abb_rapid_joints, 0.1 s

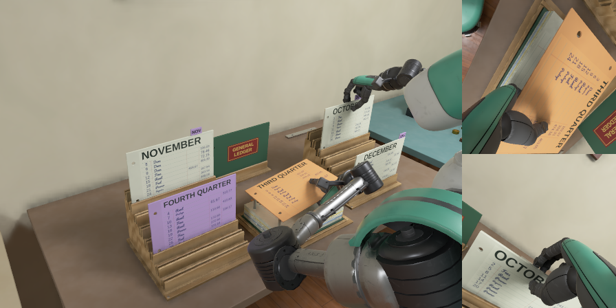R joints 108 99 -94 109 65 -47 32, 516 -500 264, 33 -7 -94, 92 -19 33, 12, tips 15 33 124, 24 60 126, 6 60 125, -10 40 66, -21 39 60. L joints 62 -1 -85 98 13 -84 -116, 450 -203 121, 88 -46 -12, 7 -14 99, 0, tips 16 -41 124, 21 -54 126, 4 -51 125, -12 -48 121, -27 -49 109. Torso joints 258. Base. Camera -27 659 738, 60 -64 -48, -72 -69 2
T_ROB_R: MoveAbsJ [108.0,98.6,-93.7,109.3,64.9,-46.6,31.5], vmax, fine, tool0;
T_ROB_R: g_MoveTo 12.0;
T_ROB_R: Set_thumb [14.9,33.0,124.1];
T_ROB_R: Set_index [24.1,59.8,125.8];
T_ROB_R: Set_middle [6.4,60.1,125.4];
T_ROB_R: Set_ring [-9.7,40.1,65.9];
T_ROB_R: Set_little [-21.4,39.1,59.8];
T_ROB_L: MoveAbsJ [62.4,-1.2,-85.4,98.4,13.1,-84.1,-115.9], vmax, fine, tool0;
T_ROB_L: g_MoveTo 0.0;
T_ROB_L: Set_thumb [16.4,-40.9,123.9];
T_ROB_L: Set_index [20.8,-53.6,126.3];
T_ROB_L: Set_middle [3.5,-50.7,125.2];
T_ROB_L: Set_ring [-12.2,-48.1,121.3];
T_ROB_L: Set_little [-26.7,-48.7,108.7];
Set_torso [258.3];
Set_base [0.0,0.0,0.0];

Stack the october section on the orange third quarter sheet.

T_ROB_R: MoveAbsJ [107.9,98.6,-93.8,109.2,65.0,-46.5,31.5], vmax, fine, tool0;
T_ROB_R: g_MoveTo 10.9;
T_ROB_R: Set_thumb [15.0,34.0,124.6];
T_ROB_R: Set_index [24.1,57.8,125.8];
T_ROB_R: Set_middle [6.4,58.7,125.5];
T_ROB_R: Set_ring [-9.8,40.2,65.8];
T_ROB_R: Set_little [-21.1,39.2,59.2];
T_ROB_L: MoveAbsJ [62.4,-1.3,-85.4,98.4,13.1,-84.2,-115.9], vmax, fine, tool0;
T_ROB_L: Set_thumb [13.3,-68.8,110.0];
T_ROB_L: Set_index [19.0,-30.4,115.3];
T_ROB_L: Set_middle [4.9,-42.6,121.1];
T_ROB_L: Set_ring [-11.8,-45.7,120.0];
T_ROB_L: Set_little [-27.5,-49.4,109.4];
Set_base [0.0,-0.2,0.0];
